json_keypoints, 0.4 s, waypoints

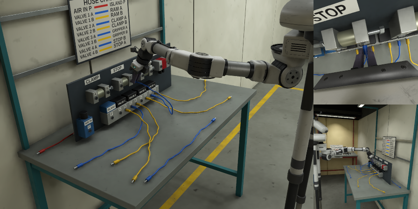R 949 99 204, 47 -1 -88, -1 -100 1, 12. Base. Camera -53 1337 769, 53 -75 -41, -83 -56 -4
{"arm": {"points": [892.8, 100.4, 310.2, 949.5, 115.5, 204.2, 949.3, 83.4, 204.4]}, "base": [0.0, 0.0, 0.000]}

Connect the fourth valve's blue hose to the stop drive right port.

{"arm": {"points": [893.0, 99.8, 308.3, 952.7, 109.0, 204.1, 952.5, 88.9, 204.2]}, "base": [0.5, 0.0, 0.000]}
